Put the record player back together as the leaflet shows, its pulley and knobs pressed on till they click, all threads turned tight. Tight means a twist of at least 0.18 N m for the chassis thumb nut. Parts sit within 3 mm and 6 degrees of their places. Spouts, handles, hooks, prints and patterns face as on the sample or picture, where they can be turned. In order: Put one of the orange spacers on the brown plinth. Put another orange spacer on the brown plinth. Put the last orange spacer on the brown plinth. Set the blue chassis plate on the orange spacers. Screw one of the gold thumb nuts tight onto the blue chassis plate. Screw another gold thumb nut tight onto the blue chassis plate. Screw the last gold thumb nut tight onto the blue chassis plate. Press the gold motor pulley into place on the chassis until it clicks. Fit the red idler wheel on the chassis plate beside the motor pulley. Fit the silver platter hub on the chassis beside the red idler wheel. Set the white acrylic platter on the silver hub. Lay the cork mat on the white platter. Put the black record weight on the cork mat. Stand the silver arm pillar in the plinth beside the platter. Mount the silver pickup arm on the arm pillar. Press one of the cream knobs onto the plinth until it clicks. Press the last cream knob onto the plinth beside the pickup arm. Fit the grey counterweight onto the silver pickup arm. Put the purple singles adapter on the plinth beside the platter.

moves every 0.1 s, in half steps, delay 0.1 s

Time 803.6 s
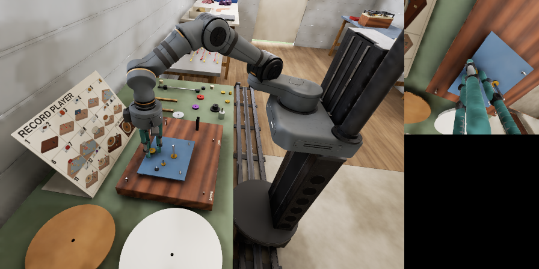C541 R461642387499600499519501598036e510544411

R500500500500388500500
R500500500500388500500
R500500500500388500500
R500500500502388499500
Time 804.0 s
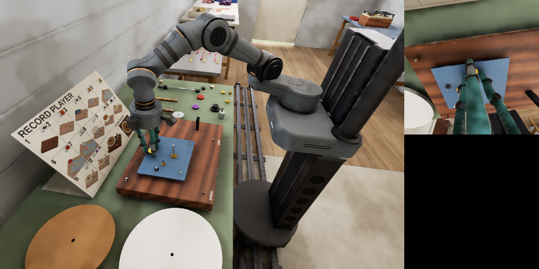C541 R461642387499600499439500580036e510543411

R500500500502388499500
R500500500500388500500
R500500500500388500500
R500500500500388500500e501504502
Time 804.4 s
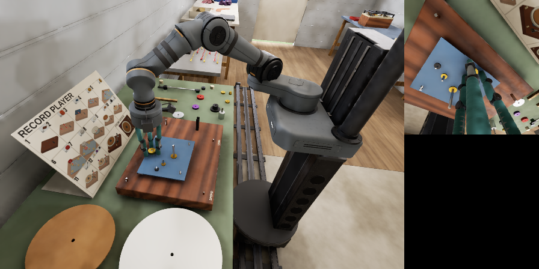C541 R461642387500600499400500509036e509543411

R500500500500388500500
R501500502500388500500
R500500500500386500500
R500500500500388500500
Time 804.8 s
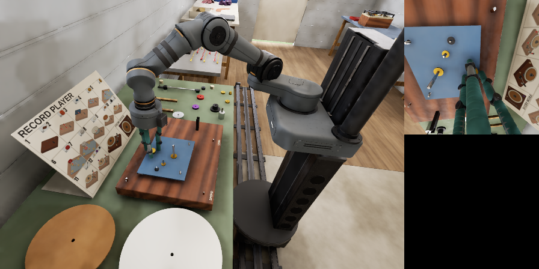C541 R461641387500600499427499432036e509543411

R500500500500396500481
R500500500501430502500
R500500500501470502500
R500500500500492500500
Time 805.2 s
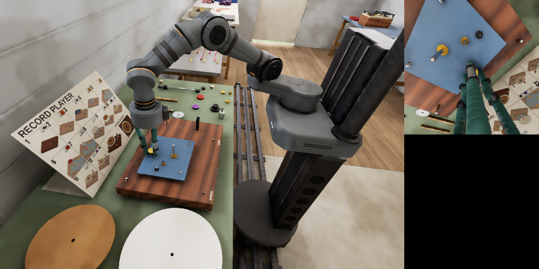C541 R461642387499600499471499404026e509542411

hold
hold
hold
hold
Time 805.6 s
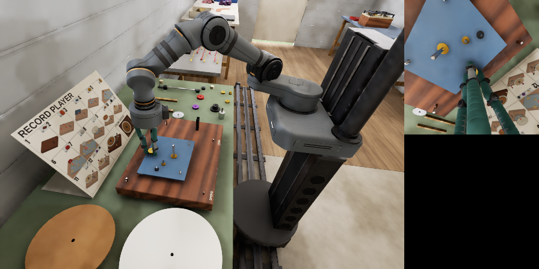C541 R461642387499600499472499404025e509542411

R502500499500546500500
R502500499500592500500e503508503
R502500499500612500500
R502500499499612498500
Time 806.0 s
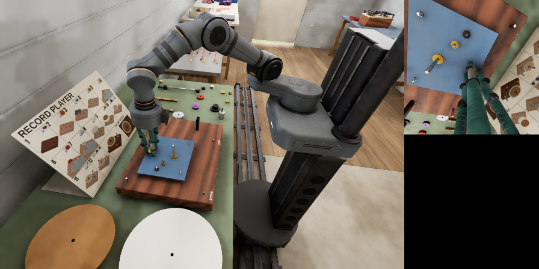C541 R461642387499600500426499432025e510543411

R502500499499612498500
R502500499500614500500
R502500499500612500500
R502500499500612500500
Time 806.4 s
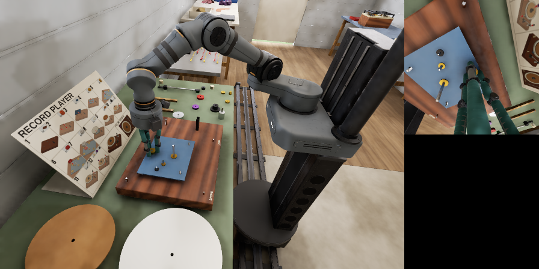C541 R461642387499600500400499509025e510543411

R500500500500612500500
R500500500498614501500
R500500500498612501500e502506506
R500500500500612500500
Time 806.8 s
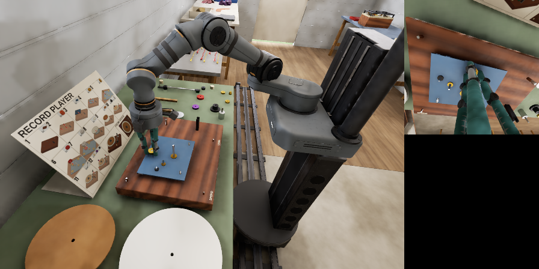C541 R461642387499600500440500580025e510544411

R500500500498612501500
R500500500498612501500
R500500500500614500500
R500500500500614500500
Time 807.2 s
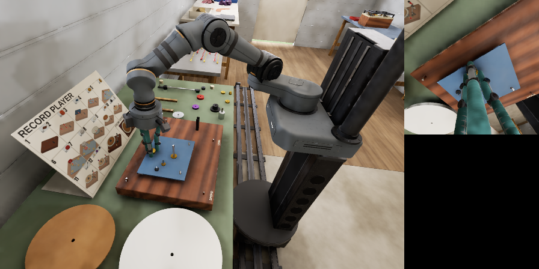C541 R461642387499600500519500598025e510544411

R500500500500614500500
R500500500498612501500e502506506
R501500502498612501500
R501500502500612500500
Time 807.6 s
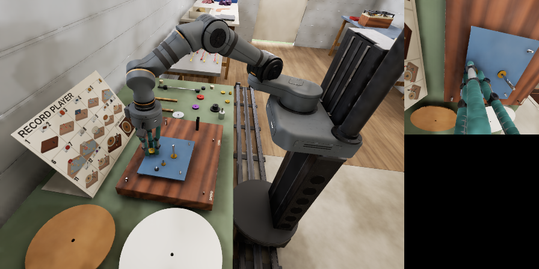C541 R461642387499600500586501552025e510545412

R501500502500612500500
R501500502500612500500
R503500501500612500500
R503500501500614500500
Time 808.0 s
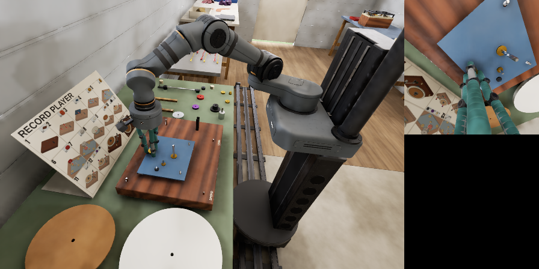C541 R461642387499600500596500471025e510545411

R503500501500612500500e501506502
R503500501500606500511
R503500501500570500500
R503500501500530500500
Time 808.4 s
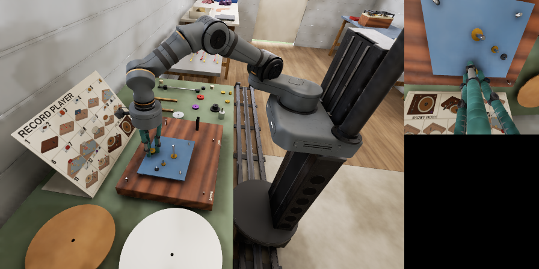C541 R461642387500600500554500416032e510545412

hold
hold
R499500498500454500500
R499500498500408500500
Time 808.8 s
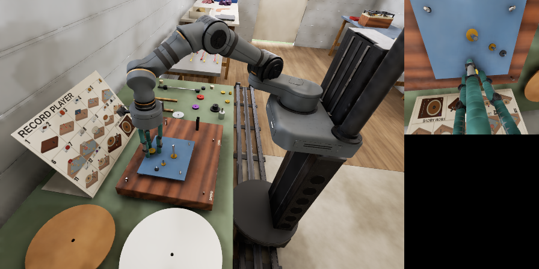C541 R461642387500600500562500421036e510545412

R500500500500388500500
R500500500500388500500
R500500500500388500500
R500500500500388500500e501504502
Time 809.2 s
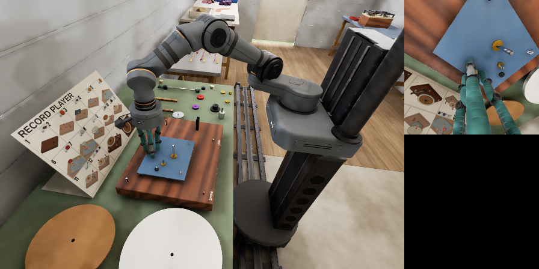C541 R461642387499600500600501492036e510544411

R500500500500388500500
R499500503500388500500
R500500500500388500500
R499500498500388500500
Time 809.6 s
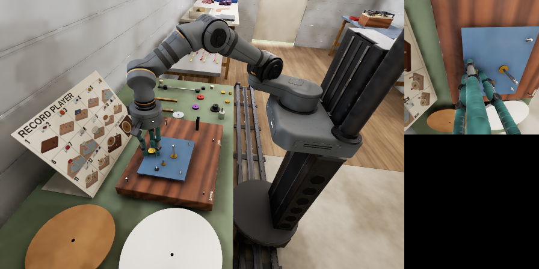C541 R461642387499600499573501569036e510544412

R500500500500388500500
R500500500500386500500
R500500500500388500500
R500498500500388500500
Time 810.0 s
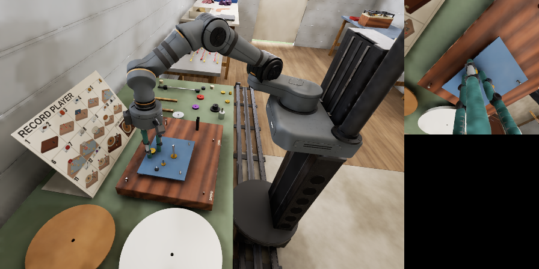C541 R461642387499600499498501600036e510543411

R500500500502388499500e503504501
R500500500502388499500
R500500500500388500500
R500500500500388500500
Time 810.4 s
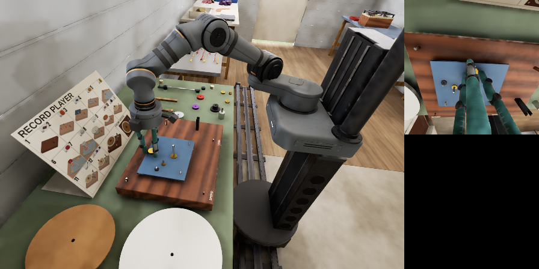C541 R461642387500600500424500565036e510544411

R500500500500388500500
R500500500500388500500
R500500500500388500500
R500500500500388500500
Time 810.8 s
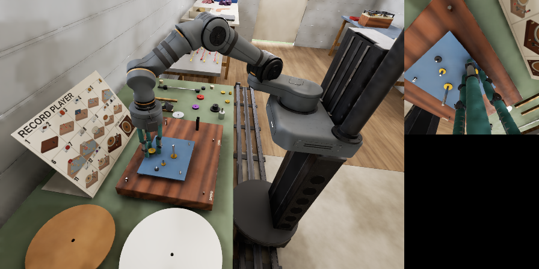C541 R461642387500600499401499488036e509543411

R500500500500388500500
R500500500500388500500e501504502
R500500500501388502500
R500500500501394502481
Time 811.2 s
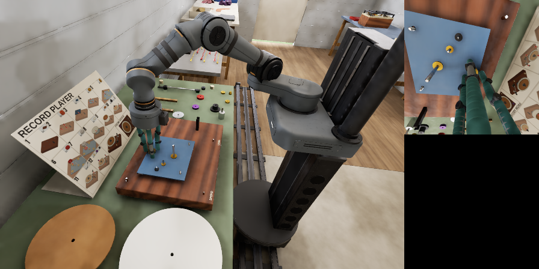C541 R461642387499600499443499418036e509543411

R500500500502430499500
R500502500502470499500
hold
hold
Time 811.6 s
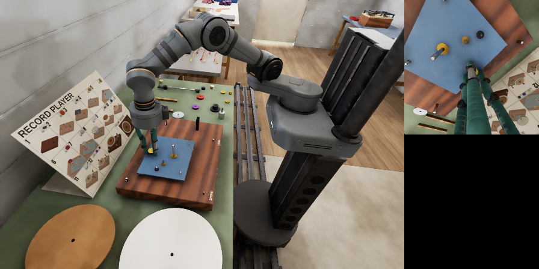C541 R461642387499600500472500404026e509543411

R502500499500544500500
R502500499500588500500
R502500499500606500500
R502500499500606500500
